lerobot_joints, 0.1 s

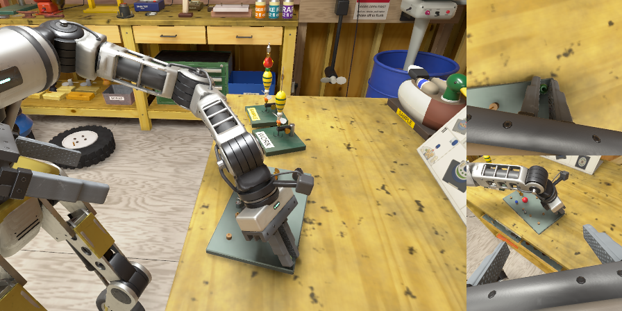R joints 50 44 -18 140 -103 87 9, 379 -102 280, 51 64 -58, 84 -52 16, 110. L joints 68 21 -75 75 -130 67 39, 612 67 30, 48 -14 -86, -27 -96 0, 14. Torso joints 380. Base. Camera 654 -317 505, -30 77 -56, 94 35 -1
{"right_j1.pos": 49.9, "right_j2.pos": 43.6, "right_j3.pos": -18.4, "right_j4.pos": 139.6, "right_j5.pos": -103.0, "right_j6.pos": 87.5, "right_j7.pos": 9.4, "right_grip.pos": 100, "left_j1.pos": 68.2, "left_j2.pos": 20.7, "left_j3.pos": -75.2, "left_j4.pos": 75.0, "left_j5.pos": -130.0, "left_j6.pos": 66.6, "left_j7.pos": 39.2, "left_grip.pos": 12, "t1.pos": 380.2, "forward.pos": 0.0, "left.pos": 0.0, "turn_left.pos": 0.0}

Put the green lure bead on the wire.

{"right_j1.pos": 49.9, "right_j2.pos": 43.6, "right_j3.pos": -18.4, "right_j4.pos": 139.6, "right_j5.pos": -103.0, "right_j6.pos": 87.5, "right_j7.pos": 9.4, "right_grip.pos": 100, "left_j1.pos": 68.2, "left_j2.pos": 20.8, "left_j3.pos": -75.1, "left_j4.pos": 75.0, "left_j5.pos": -129.9, "left_j6.pos": 66.7, "left_j7.pos": 39.2, "left_grip.pos": 8, "t1.pos": 380.2, "forward.pos": -0.1, "left.pos": 0.0, "turn_left.pos": 0.0}
